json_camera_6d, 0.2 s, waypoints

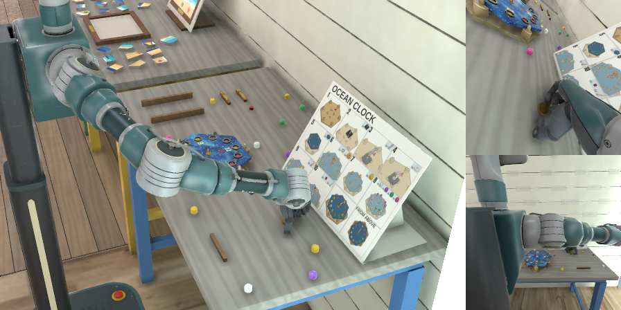R 143 179 1641, 1 84 54, 15 -54 83, 23, tips 17 20 107, 17 73 107, 6 44 74, -10 40 66, -21 39 60. Base. Camera 1049, 0 -83 -55
{"arm": {"position": [0.143, 0.179, 1.641], "rotation": [-0.989, -0.073, 0.131, 0.149, -0.537, 0.831], "gripper": 0.023, "thumb": [0.017, 0.020, 0.107], "index": [0.017, 0.073, 0.107], "middle": [0.006, 0.044, 0.074], "ring": [-0.010, 0.040, 0.066], "little": [-0.021, 0.039, 0.060]}, "base": [0.000, 0.000, 0.000]}

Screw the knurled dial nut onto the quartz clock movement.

{"arm": {"position": [0.144, 0.180, 1.642], "rotation": [-0.989, -0.071, 0.131, 0.149, -0.536, 0.831], "gripper": 0.023, "thumb": [0.016, 0.020, 0.107], "index": [0.016, 0.073, 0.107], "middle": [0.006, 0.044, 0.074], "ring": [-0.010, 0.040, 0.066], "little": [-0.021, 0.039, 0.060]}, "base": [0.000, 0.000, 0.000]}
